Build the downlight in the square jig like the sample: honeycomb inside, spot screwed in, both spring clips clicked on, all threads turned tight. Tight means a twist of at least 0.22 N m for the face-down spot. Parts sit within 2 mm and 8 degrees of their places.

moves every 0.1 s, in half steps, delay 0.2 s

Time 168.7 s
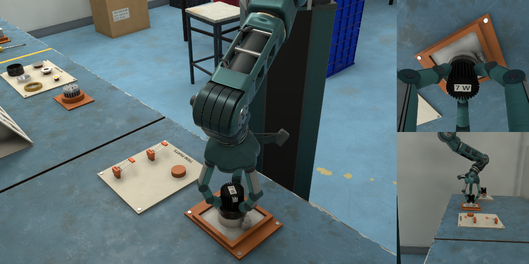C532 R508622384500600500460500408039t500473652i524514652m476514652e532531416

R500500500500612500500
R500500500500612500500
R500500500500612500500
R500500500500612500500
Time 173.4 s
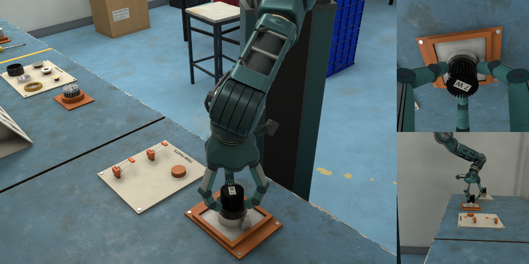C532 R508622384501600500515500401049t500467652i528516652m471517652e537534419

R502500501499406502500
R501500503500420500500
R499500502500448500500
R499500502500478500500
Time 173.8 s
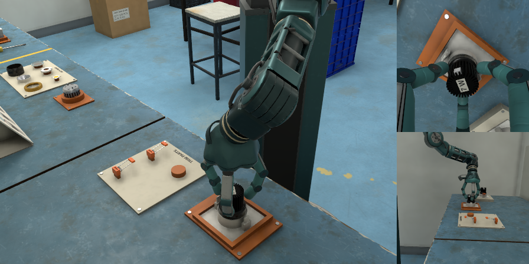C532 R508622384500600500578500437049t500467652i528516652m471517652e545540430

hold
hold
R500502500t500499500
Rt500504500i496498500m503498500
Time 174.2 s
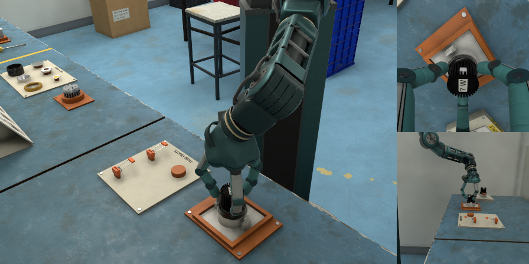C532 R508621384500600500591500458049t500467652i528516652m471517652e547542434

R500502500
Ri496498500
R500502500t500503500i496498500m503498500
R500504500i495497499m504497499
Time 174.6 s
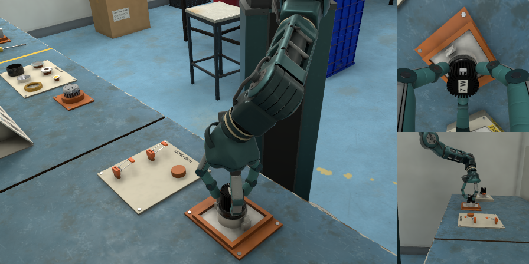C532 R508622384500600500590500457045t500469652i526515652m473516652e547542434

R500504500500504500500t500512496i484491493m516491494
R500502500500528500500t500520491i474485485m526485486
R500502500500554500500t500522490i471483483m528484484
R501502498500580500500
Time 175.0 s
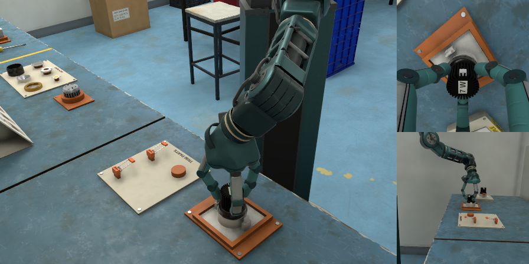C532 R508622384500600500590500456041t500471652i524514652m475515652e547542434

R501500498500594500500i473484484
R501500498500602500500
R498500499500604500500
R498500499501602498500
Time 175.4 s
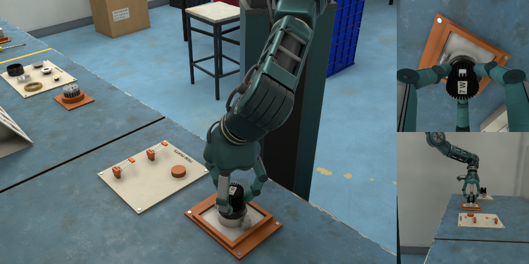C532 R508622384500600500555500416039t500472651i523513652m476514651e542538425

R500500500501602498500
R500500500500604500500
R500500500500604500500
R500500500500602500500
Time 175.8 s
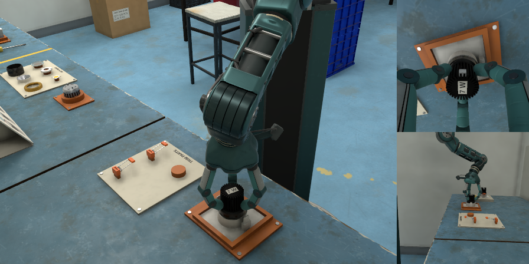C532 R508623384500600500482500402039t500472651i523513652m476514651e533532417

R500500500500602500500
R500500500500604500500
R500500500498604499500
R500500500498602499500
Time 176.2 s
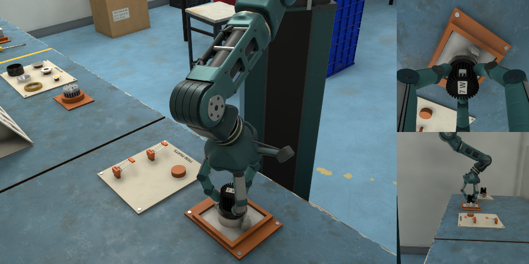C532 R508623384500600500419500441039t500472651i523513652m476514651e528532419

R500500500500602500500
R500502500500602500500
R500502500500604500500
R502500501499604502500
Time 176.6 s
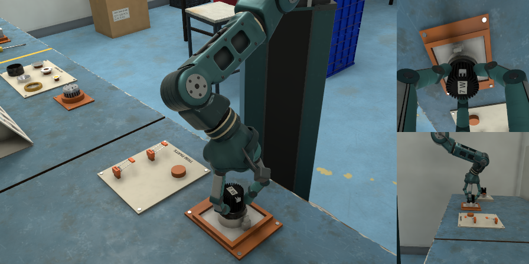C532 R508623384500600500403500523039t500472651i523513652m476514651e533539433

R502502501499602502500
R502502501500602500500
R502502501500602500500
R502502501500598500500
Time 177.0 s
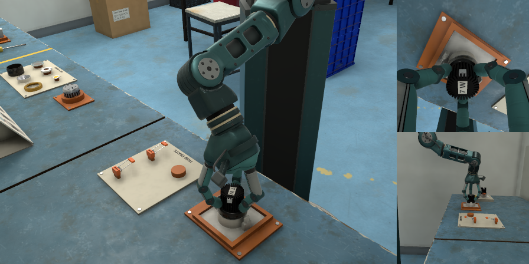C532 R508623384500600500438500579039t500472651i523514652m476514651e541543442

R502502501499594502500
R502502501501586503500
R502502501502576501500
R501500498500550500500
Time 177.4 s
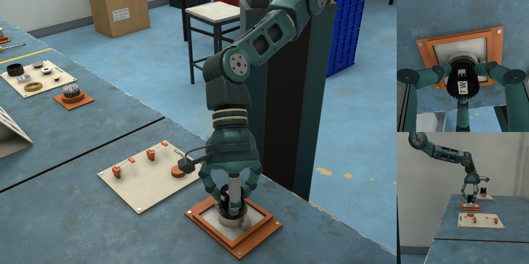C532 R508623384500600500505500600039t500473651i523514651m475514651e550545450

hold
hold
hold
Rt500513495i483490492m517490492
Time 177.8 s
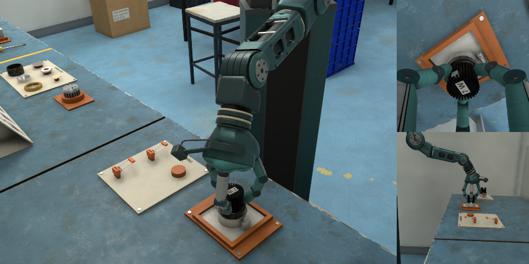C532 R508623384500600500539500592039t500473651i524514652m476514651e552545451

Rt500502499i497498499m503498499
R502498501t500499500i501500500m499500500
R502492501t500498500i501500500m499501500
R500474500t500498500i501500500m499501500
R499454502499500502500t500498500i501501500m498501500
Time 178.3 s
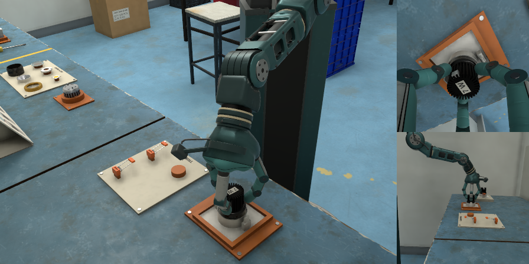C532 R508622384500600499540500591043t500471651i526515652m474515652e552545452

R495448509491492508500t500495500i505503500m496503500
R491454516484484516500t500495501i506503500
R482470530479476525500t500496501i504502500
R472486541475472532500t500497501m498501501
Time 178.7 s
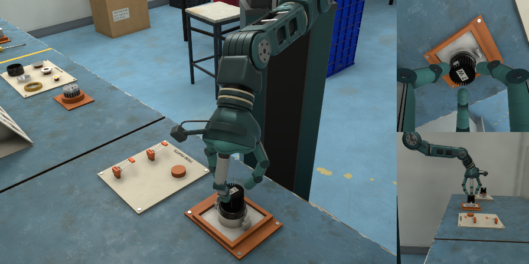C532 R507613385496600495537506593049t500468651i529516652m471517652e554546455

R463498549478472535500
R458502554484474537500
R450506560492472539500
R440510569497470543500
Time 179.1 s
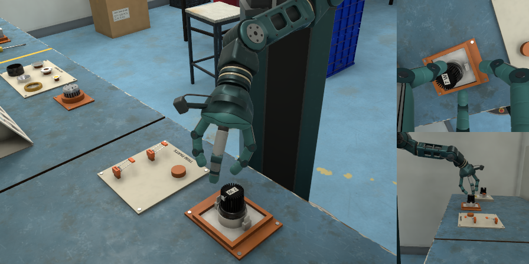C532 R501610393477594477515527595056t500464653i531518652m468518653e564545465

R434510576503468543500
R430512581512468542500
R425514585518468535500
R422518586523468528500
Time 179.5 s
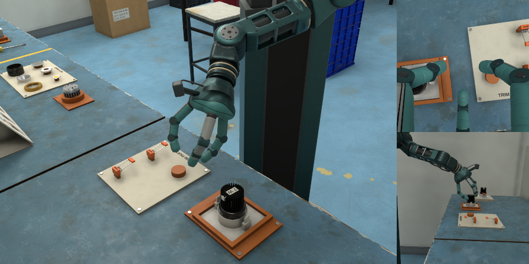C532 R487612408456584468485528595056t500464653i531518652m468518653e570544462

R423520585525466521500
R425522583526464510500
R431524577524464503500
R445526562518464497500
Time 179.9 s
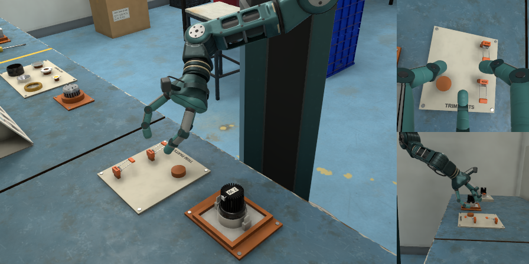C532 R471615426448579468458509590056t500464653i531518652m468518653e557546457

R461526542512470495500
R480526523506480495500
R495522509503488497500
R499512502
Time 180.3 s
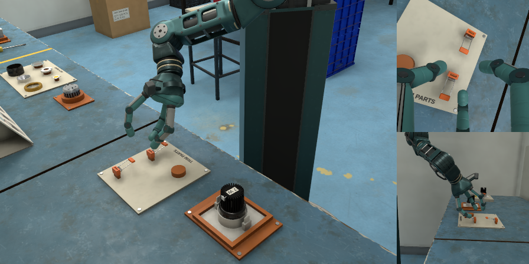C532 R461621438457583465437500578056t500464653i531518652m468518653e534543461

hold
hold
hold
Ri491495502m510494501
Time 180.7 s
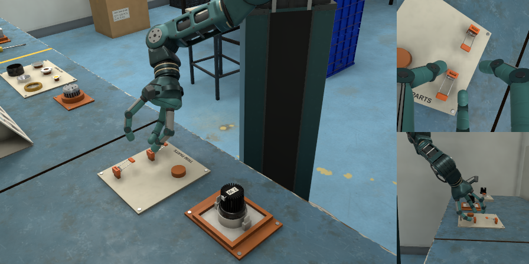C532 R461623439459584464435500576056t500464653i531518652m468518653e528541462

Ri492495502m508495502
Ri492495502m509495502
Ri489494499m511494499
Ri488493498m512493498
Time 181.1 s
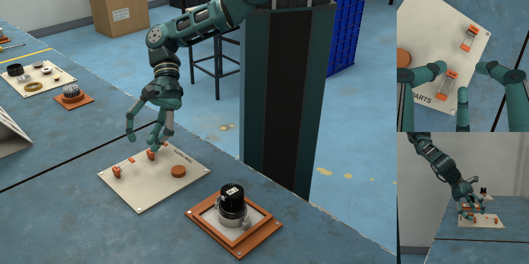C532 R461623439459584464435500576046t500464653i525515654m475514654e528541462

hold
hold
hold
hold
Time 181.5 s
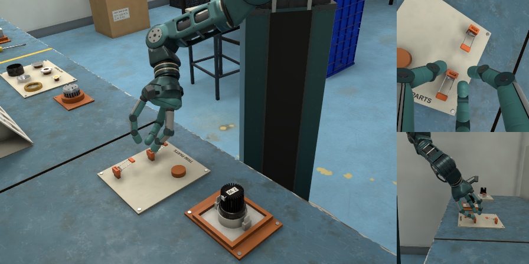C532 R461623439459584464435500576028t500464653i513507652m487507653e528541462

R502516501
R502530501
R499530502500502500500
R499526502
hold
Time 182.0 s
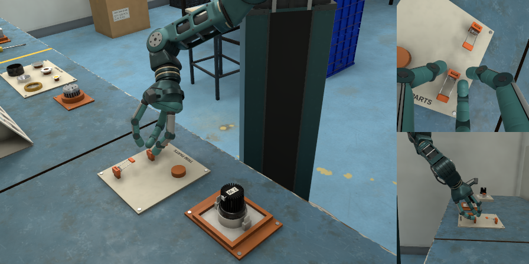C532 R461627439459584464435500576027t500464653i512507652m488507653e526540463

R502504501
hold
hold
Rt500504501i497499500m503499500
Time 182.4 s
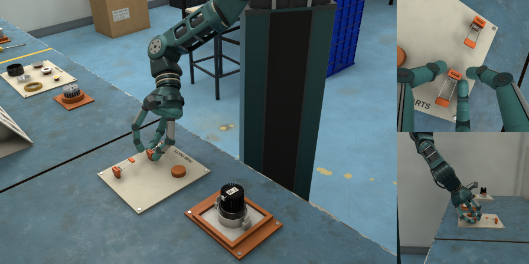C532 R461630439458584465435500576027t500464653i512507652m488507653e523539463

hold
Rt500505500
Rt500506499i497498499m504498499
Rt500507499i497498499m504498499
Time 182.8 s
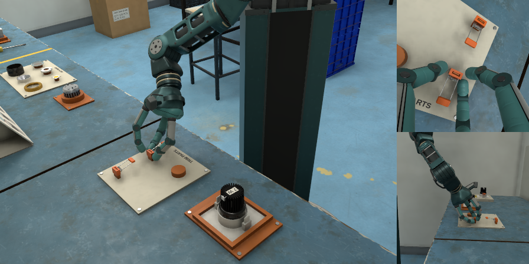C532 R461630439458584465435500576023t500466653i511506652m489506653e523539463

Rm504498499
Rt500506500i497498500m503498499
Rt500506499m505497498
Rt500507498m505497497
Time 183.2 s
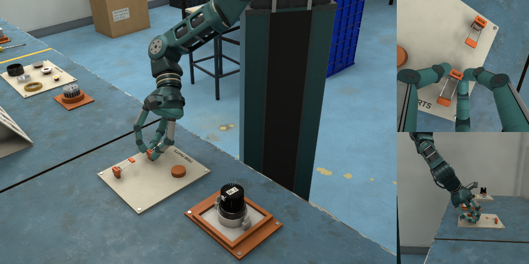C532 R461630439458584465435500576015t500471653i509505652m492505652e523539463

Rt500509497i496498498m506497497
Ri494497497
Rt500509497
R498498499
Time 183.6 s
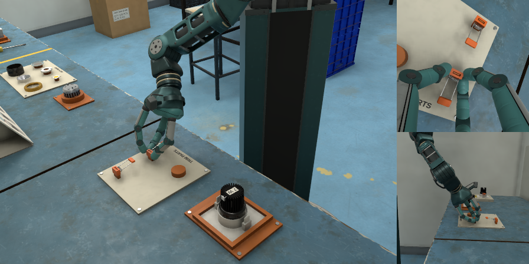C532 R461630439458584465435500576014t500472654i508505653m493504652e523539463

R498486499
R500472500502498501500
R500462500509486505500
R498460499520470509500
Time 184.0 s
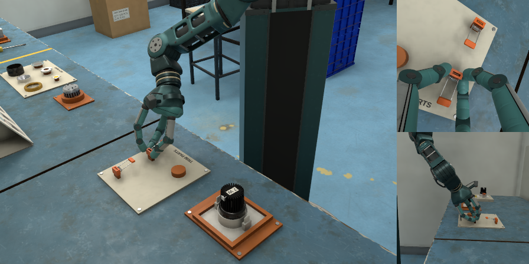C532 R461628439459584465435500576014t500472654i508504653m493504652e524539463

R501464498536446512500
R501466496546428515500
R506470489550418514500
R515474480549414511500
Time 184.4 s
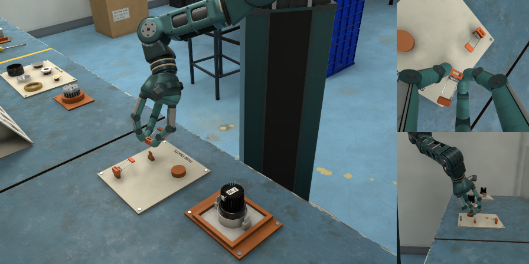C532 R461620439462587470417482552014t500472653i508504653m493504652e529541460

R527478467546412508500
R539480458542412505500
R548482448539410504500
R555484440537408503500
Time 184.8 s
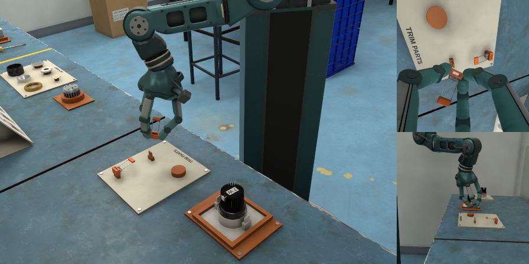C532 R466615434471593480407467483014t500472653i508504653m493504652e529541454

R559486433535408503500
R562488431535408501500
R565490428534406500500
R568492425532406500500
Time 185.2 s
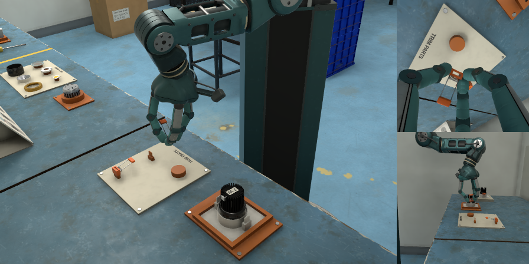C532 R478611421479597489442479421014t500472653i508504653m493504652e535542446

R569494423532406500500
R569496423532406500500
R568498425530406497500
R567500427531406495500
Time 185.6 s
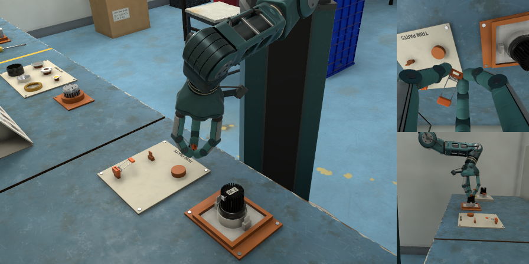C532 R492610405483599501508502400014t500472653i508504653m493504652e542543440

R564502430531408495500
R560504435533408496500
R554506442533408494500
R549510446534408492500
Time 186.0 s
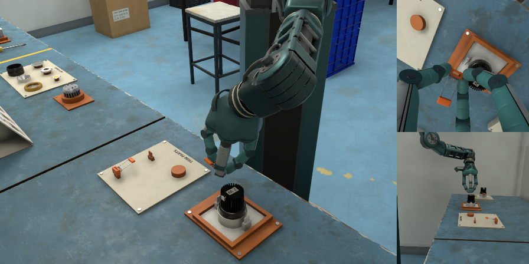C532 R508610388480597514575524439014t500472653i508504653m493504652e549541431

R539514458537408489500
R529518469538410487500
R516524482541414484500
R506528494541418482500
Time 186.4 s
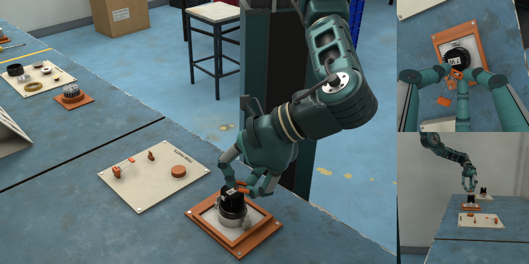C532 R516612380474594524596527499014t500472653i508504653m493504652e553540428

R501530498538428481500
R500532500530444484500
R500532500518466489500
R500530500
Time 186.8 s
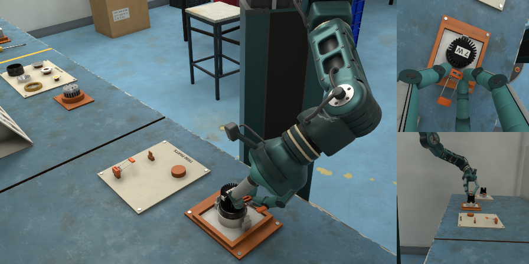C532 R517618379470589535582506556014t500472653i508504653m493504652e554541428

R500518500501498498500
hold
hold
R502502501
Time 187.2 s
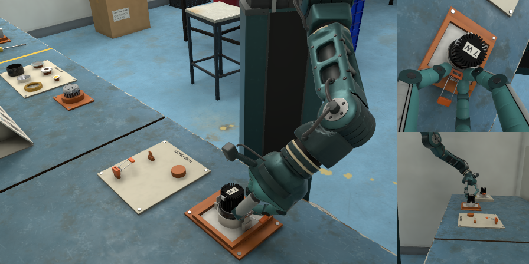C532 R517623378469588537576500565014t500472653i508504653m493504652e553540426

R503502499
R501502496
R501504498502500501500
R500508500
R500510500
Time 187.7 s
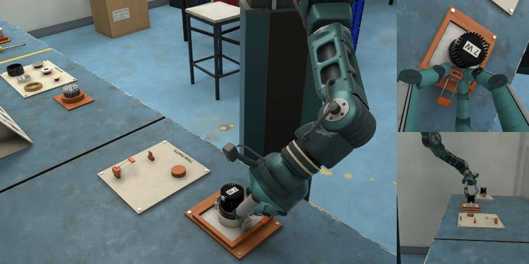C532 R517624378469588537576500564014t500472653i508504653m493504652e553539424

R500512500
R500514500
R500510500
hold
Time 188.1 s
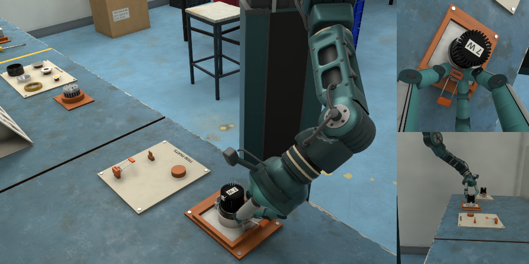C532 R517626378469587537576500565014t500472653i508504653m493504652e553538422

hold
hold
Rt500497499i503501500m497501500
hold
Rt500497499
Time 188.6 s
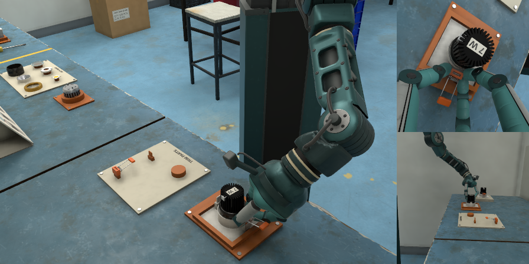C532 R517627378469587537576500564014t500472653i508504653m493504652e553538421

Rt500496499i503501500m497501500
Rt500494500m497502500
Rt500494500
hold
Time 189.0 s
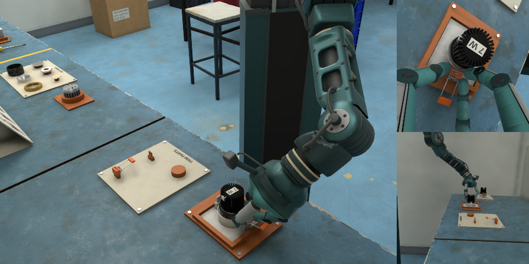C532 R517627378469587537576500564020t500469652i510506653m490506652e553538421

hold
hold
R503484499
R505472497
